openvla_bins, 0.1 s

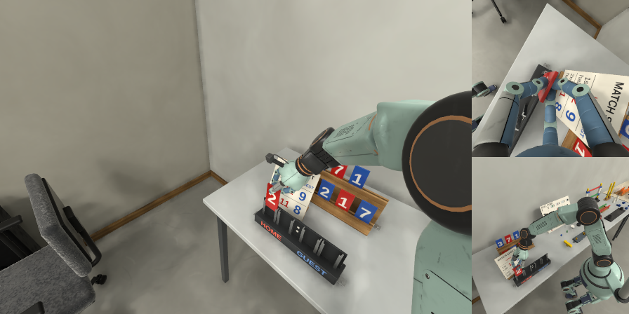R 129 104 686, -39 50 77, 71 -38 60, 3, tips 0 -12 146, 6 4 146, -7 4 145. Base. Camera 667, 0 -81 -58

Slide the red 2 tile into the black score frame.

128 130 129 128 128 128 0 128 128 128 128 128 128 128 128 128 128 128 128
